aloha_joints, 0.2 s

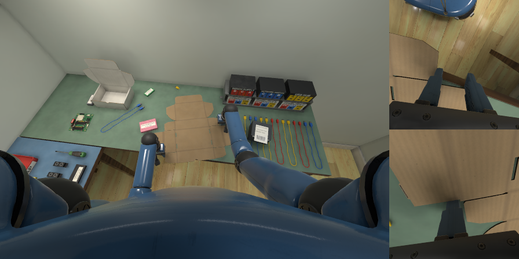R joints -3 22 60 1 -70 -3, 605 -187 15, 21 2 -98, -10 100 0, 0. L joints 0 -8 98 0 -90 6, 381 212 12, 0 0 -100, -10 100 0, 40. Torso joints 774. Base. Head 0 62. Camera 94 0 880, 47 0 -88, 0 -100 0
[-0.008, -0.146, 1.713, 0.003, -1.569, 0.104, 0.43, -0.051, 0.379, 1.050, 0.010, -1.214, -0.047, 0.00, 0.774, 0.000, 0.000, 0.000, 0.000, 1.080]

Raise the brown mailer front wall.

[0.008, -0.127, 1.694, 0.003, -1.570, 0.027, 0.43, -0.042, 0.302, 1.164, -0.001, -1.259, 0.008, 0.00, 0.773, 0.000, 0.000, 0.000, 0.001, 1.080]
